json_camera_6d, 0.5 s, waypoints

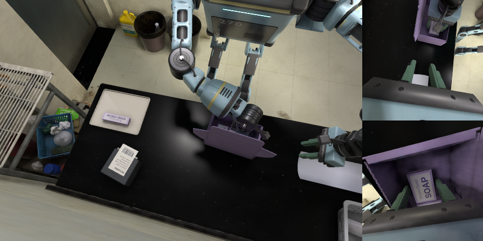R 252 67 947, 6 38 92, -33 88 -34, 66. L 423 101 735, -35 22 91, 35 -87 34, 35. Base. Camera 941, -5 -38 -92
{"right": {"position": [0.252, 0.067, 0.947], "rotation": [0.942, 0.286, -0.176, -0.331, 0.879, -0.344], "gripper": 0.066}, "left": {"position": [0.423, 0.101, 0.735], "rotation": [-0.871, -0.435, -0.227, 0.347, -0.874, 0.341], "gripper": 0.035}, "base": [0.000, 0.000, 0.000]}

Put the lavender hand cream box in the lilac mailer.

{"right": {"position": [0.215, 0.023, 0.875], "rotation": [0.942, 0.286, -0.176, -0.331, 0.879, -0.344], "gripper": 0.066}, "left": {"position": [0.423, 0.101, 0.735], "rotation": [-0.871, -0.435, -0.227, 0.347, -0.874, 0.341], "gripper": 0.035}, "base": [0.000, 0.000, 0.000]}
